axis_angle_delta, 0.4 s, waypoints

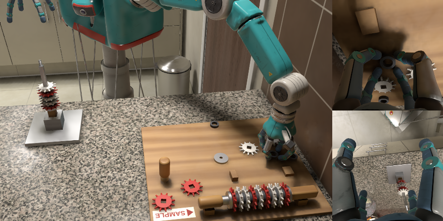R 349 60 1178, 0 0 -100, 0 100 0, 126, tips 0 -73 123, 72 0 123, 0 72 123, -72 0 123. L 81 830 902, -1 0 -100, 100 -4 -1, 34, tips 0 23 123, 24 0 123, 0 -24 123, -24 0 123. Base. Camera 801 1115 1568, -57 -57 -59, -70 71 0

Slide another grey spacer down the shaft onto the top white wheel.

right position: 0.0 0.0 -0.1
left position: 0.0 0.0 -0.2; rotation: 0.00 0.98 -0.18 0.7; gripper: 1.7; thumb: 0.0 -0.9 -0.4; index: -1.3 0.0 -0.5; middle: 0.0 1.3 -0.5; ring: 1.3 0.0 -0.5
base: 0.1 0.0 0.0
